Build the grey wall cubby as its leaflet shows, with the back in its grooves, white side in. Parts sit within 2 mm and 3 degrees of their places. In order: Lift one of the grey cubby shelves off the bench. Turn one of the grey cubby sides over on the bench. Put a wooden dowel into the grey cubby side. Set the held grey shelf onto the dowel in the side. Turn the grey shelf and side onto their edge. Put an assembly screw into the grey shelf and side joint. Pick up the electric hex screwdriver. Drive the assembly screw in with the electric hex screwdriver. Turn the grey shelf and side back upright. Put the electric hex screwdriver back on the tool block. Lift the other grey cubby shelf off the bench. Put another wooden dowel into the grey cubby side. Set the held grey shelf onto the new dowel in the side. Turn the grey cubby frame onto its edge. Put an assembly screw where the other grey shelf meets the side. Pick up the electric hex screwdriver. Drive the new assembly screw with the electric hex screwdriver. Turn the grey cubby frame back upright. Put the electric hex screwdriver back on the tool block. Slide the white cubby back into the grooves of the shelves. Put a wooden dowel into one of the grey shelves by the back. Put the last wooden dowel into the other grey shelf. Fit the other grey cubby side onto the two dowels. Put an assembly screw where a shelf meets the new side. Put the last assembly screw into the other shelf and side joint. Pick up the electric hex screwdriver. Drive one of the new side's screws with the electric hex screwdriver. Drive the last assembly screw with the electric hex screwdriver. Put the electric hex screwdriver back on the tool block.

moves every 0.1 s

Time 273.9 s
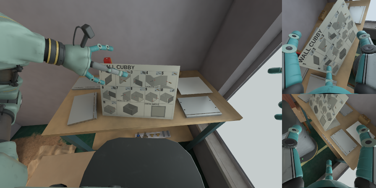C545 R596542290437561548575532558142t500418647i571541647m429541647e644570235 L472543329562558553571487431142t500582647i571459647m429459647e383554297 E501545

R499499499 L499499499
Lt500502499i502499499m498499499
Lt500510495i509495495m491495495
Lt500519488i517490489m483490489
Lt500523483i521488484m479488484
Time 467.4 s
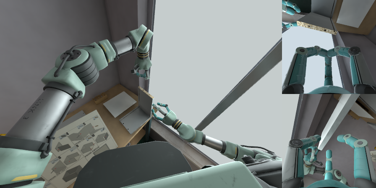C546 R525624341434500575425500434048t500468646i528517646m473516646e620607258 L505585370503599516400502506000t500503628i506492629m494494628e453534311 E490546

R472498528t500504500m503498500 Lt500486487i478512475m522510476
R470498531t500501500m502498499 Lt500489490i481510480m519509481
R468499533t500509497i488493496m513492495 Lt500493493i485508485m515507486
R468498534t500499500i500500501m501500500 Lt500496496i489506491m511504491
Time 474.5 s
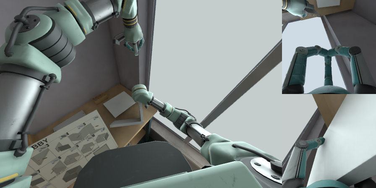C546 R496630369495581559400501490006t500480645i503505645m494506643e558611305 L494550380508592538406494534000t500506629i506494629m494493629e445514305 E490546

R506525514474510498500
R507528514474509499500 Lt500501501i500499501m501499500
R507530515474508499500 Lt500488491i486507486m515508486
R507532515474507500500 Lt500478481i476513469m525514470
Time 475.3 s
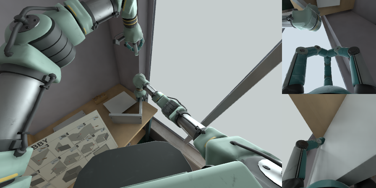C546 R500651377502600508400502504006t500480645i503505645m494506643e542598314 L494550380508592538406494534000t500503628i506493628m494492629e445514305 E490546

R503518506488501501500 Lt500493493i485507486m515508486
R502509502 Lt500496496i489505491m511506491
R501502500498501500500 Lt500500499i493502496m506503496
Lt500504502i498499500m501500500
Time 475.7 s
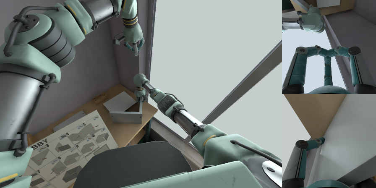C546 R500655378501600500400501505006t500480645i503505645m494506643e536592317 L494550379508592538406494534000t500504628i506494629m494493629e445514305 E490546

R501498498 Lt500506503i501497502m498499502
R501498498501500500500
Lt500501501i499499500m500500499
Lt500488492i486507487m514508486
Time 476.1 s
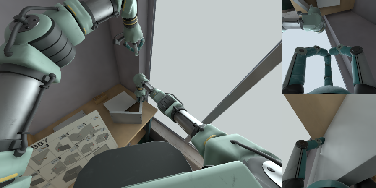C546 R500655378501600500400501505006t500480645i503505645m494506643e536591317 L494549380508592538406494534005t500509631i507492630m492492631e445514305 E490546

Lt500478482i476513471m524514470
Lt500477479i474514465m526514464
Lt500482483i476512471m524512470
Rt500538472i462475450m537476456 Lt500486487i479511477m521511476
Rt500519490i478486482m520487484 Lt500490490i482510482m518509482
Rt500499500i500500501m500500501 Lt500493493i486508487m515507487
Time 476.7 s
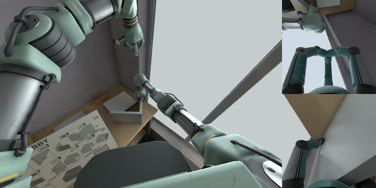C546 R500655378501600500400501505007t500480646i504505645m494506643e536591317 L494550380508592538406494534000t500503628i505493628m493493628e445514305 E490546

Rt500498500i501501500m499501500 Lt500497496i490505492m510505492
Rt500497500i502501500m498501500 Lt500500499i494502497m506502497
Rt500497500i502501499m497501499 Lt500504502i499499501m501499501
Rt500490500i513506500m488505501 Lt500505503i502498503m498497503
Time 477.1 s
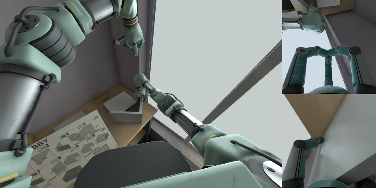C546 R500655378501600500400501505014t500476646i506508646m492508644e536591317 L494550380508592538406494534000t500505629i505493629m493494629e445514305 E490546

Rt500486501i523510500m482508502 Lt500504502
Rt500490500i522509500m482508502 Lt500495496i493503494m508503493
Rt500497500i514506500 Lt500483486i480512478m521512477
Rt500502500i505502500 Lt500476477i473516462m528516462
